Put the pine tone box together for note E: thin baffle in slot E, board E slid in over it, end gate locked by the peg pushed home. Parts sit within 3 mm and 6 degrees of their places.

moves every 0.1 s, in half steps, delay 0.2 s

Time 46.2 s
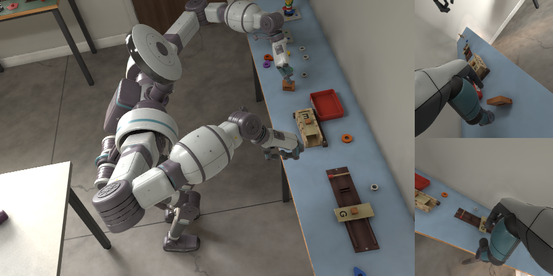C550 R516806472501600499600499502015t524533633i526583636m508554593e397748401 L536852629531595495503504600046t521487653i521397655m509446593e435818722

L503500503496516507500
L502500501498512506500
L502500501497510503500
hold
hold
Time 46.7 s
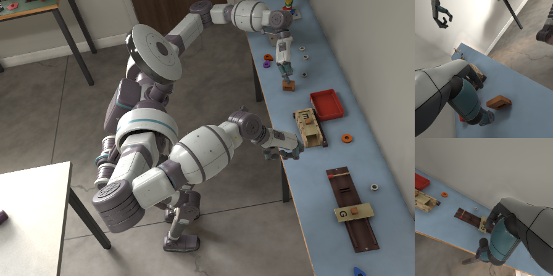C550 R516806472501600499600499501015t524533633i526583636m508554593e397748402 L536852629524596487518509598046t521487653i521397655m509446593e440820720

hold
L498512499t500496500i500503500
L498524499t500493500i500506500
L498538499502502501500t500490500i500509500e496504502
L498540499t500489500i501511500
L498536499t500490500i501511500
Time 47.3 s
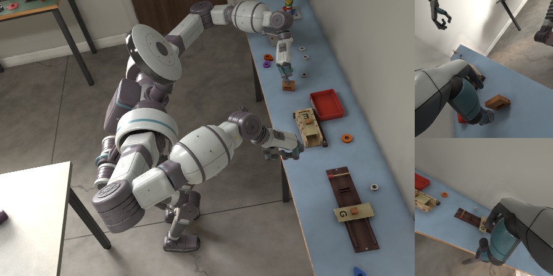C550 R516806472501600499600499501015t524533633i526583636m508554593e397748401 L536856629524596486519509598039t521483653i521401655m509446593e440821720

L498526499t500491500i501511500
L500514500t500491500i501511500
Lt500490500i501511500
Lt500489500i501511500
Lt500490500i501506500
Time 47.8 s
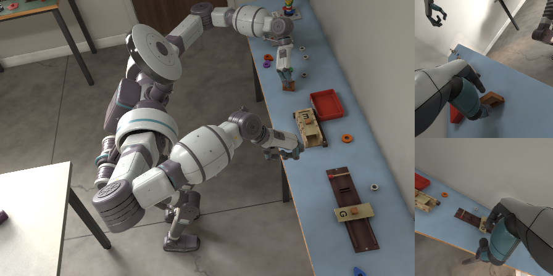C550 R516806472501600499600499502015t524533633i526583636m508554593e397748401 L536862629523596487520509598016t521468654i523418655m509446593e439822719

Lt500496500i501504500
hold
Lt500496498i501506498m500500499
Lt501491497i501510497m500500496
Lt501490497i501510497
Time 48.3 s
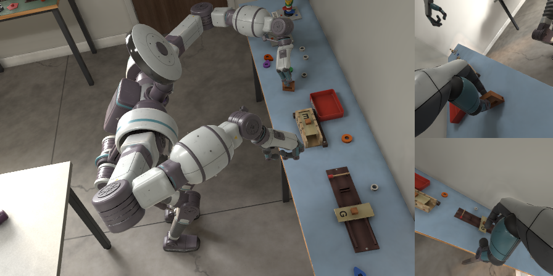C550 R516806472501600499600499502015t524533633i526583636m508554593e397748401 L536862629523596487520509598003t521459654i524426655m509446593e439822719

Lt501490497i501510497m500500496
Lt501490497m500500496
Lt501489497i502511497m500500496
Lm500500496
hold
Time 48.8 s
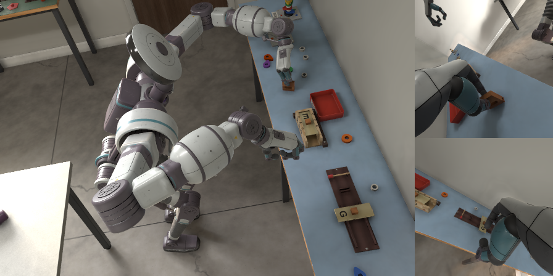C550 R516806472501600499600499502015t524533633i526583636m508554593e397748401 L536862629523596487520509598000t522458653i524428655m509446587e439822719

Lt501491498i501509497m500500496
Lt501492498i501508497m500500496
Lt501493498i501507498
Lt501494498i501505498m500499498
hold
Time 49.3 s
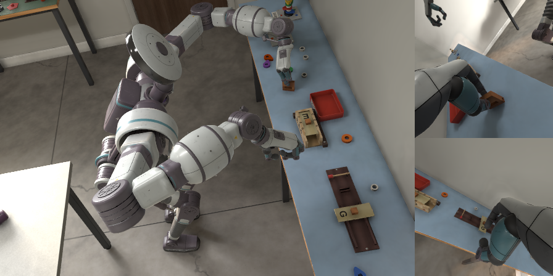C550 R516806472501600499600499502015t524533633i526583636m508554593e397748401 L536862629523596487520509598001t521458653i524428655m509446581e439822719

Lm500499499
Lt501492498i501508498
R502504501500498500500 L500492500t501489497i501511497
R506508502498494499500 L500482500
R515518508500486497500 L501468498
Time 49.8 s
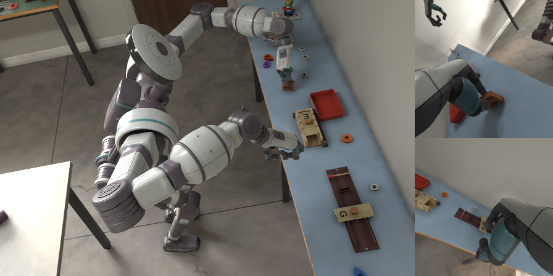C550 R516806472501600499600499502015t524533633i526583636m508554593e397748401 L536862629523596487520509598001t522458653i524428655m509445579e439822719

R525528511498476496500 L502460494t501490498i502510497
R532538515498470496500 L505456476496496502500
R537544516497466495500 L511458451495492503500t501492498i501509497e527490487
R540546519498462493500 L515462425492488506500t501493498i501507498e538494480
R540546519498462493500 L519466408490486505500t501495498i501506498e546500474
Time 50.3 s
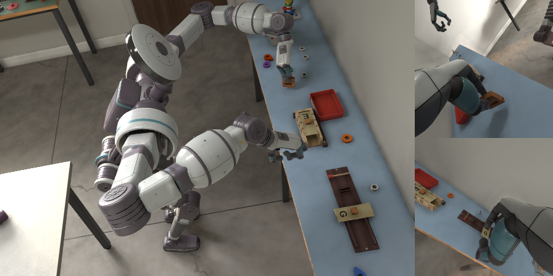C550 R521812475503600498598497519015t524533633i526583636m508554593e404753400 L537853625523596486518510598001t522458653i525428655m509445579e443820718

R541548517499462492500 L520474398489484506500t501496499i501505499m500500501e552506468
R541546517499462492500 L521478394488482505500i501504499m500500502e556502464
R540546519498462493500 L521482394488482505500t501494498i501505498
R540546519498462493500 L520484392488482505500
R540546519498460493500 L520486395488482505500t501495499e552506458
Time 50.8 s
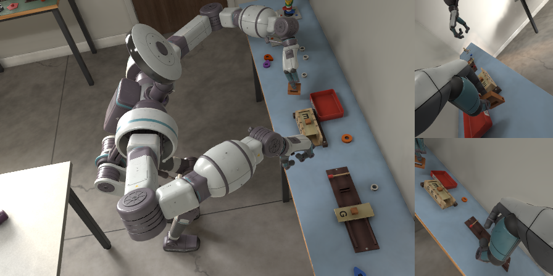C550 R532824479510599497586493551015t524533633i526583636m508554593e415759399 L542846601520596481504519598002t522459653i525428655m509445580e457820710

R538548517498460493500 L521488394488482505500t501492498i501508498e552504455
R539548516498462493500 L521490394488484505500t501489497i501511497m500500499e554498454
R541546517499462492500 L520492392488484505500
R541546517501462493500 L520496395488482505500m500500498
R540546519498462493500 L520500398488482505500t501490498i501509497e548504449
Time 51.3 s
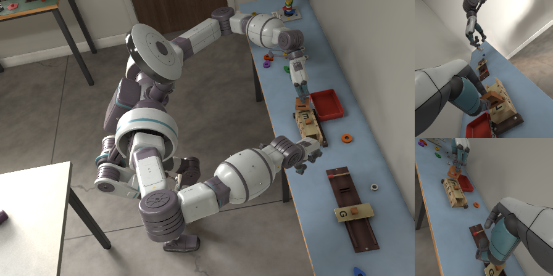C550 R542836484515599498563491577015t524533633i526583636m508554593e429765400 L547843574517595474488528595001t522458653i524428655m509445580e471821698

R538548517498462493500 L518508409489484504500t501491498e541504453
R540546519498462493500 L515514425490488502500t501492498i501508498e531508461
R541546517498462493500 L509520450493492502500t501493498i501507498e520510475
R540546519498462493500 L505522473t501494498i501506498
R538548517498462493500 L502516491497496500500t501496499i501505499m500500501
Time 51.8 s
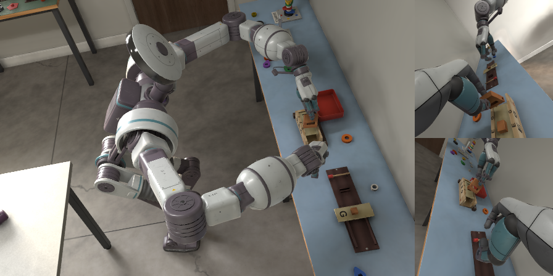C550 R552848489520598503534490594015t524533633i526583636m508554593e444774404 L552844551517593469475535590001t522458653i524428655m509445579e481822687

R538544517497464495500 L500508497498498499500t501496499i501503499m500500502
R535538515497468495500 Li501504499m500500503
R529532512497472495500
R522524508498480496500 Li500504499m500500502
R513516506500488497500 L500500500
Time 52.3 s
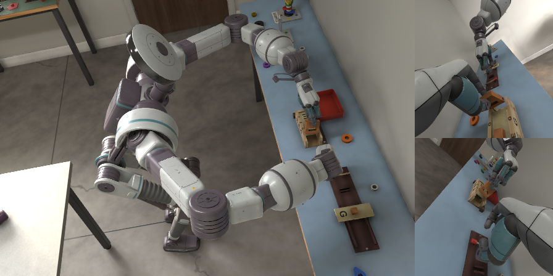C550 R561859494524597507503492600015t524533633i526583636m508554593e458782410 L553847549517593468473536589002t522459653i525428655m509445581e481823686

R507508504500492497500
R503504503
hold
hold
hold
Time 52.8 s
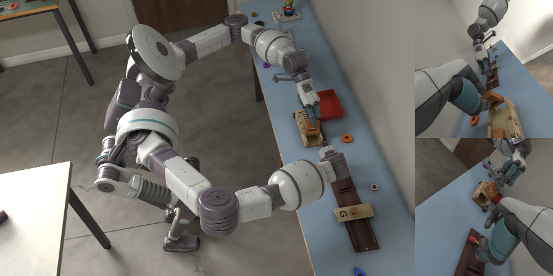C550 R564862495525596509493492599015t524533633i526583636m508554593e461784412 L553847549517593468473536589002t522459653i524428655m509445583e481823686

Lt500497499m500501501
hold
R501506498t500503500i500496500 L500502500
R501516498t500507500i501493500 L503508500497500500500t501495499
R500530500t500510500i501490500 L504512501t501494499i501505499
R500540500t500509500i501495500 L504514501i501505498m500499499
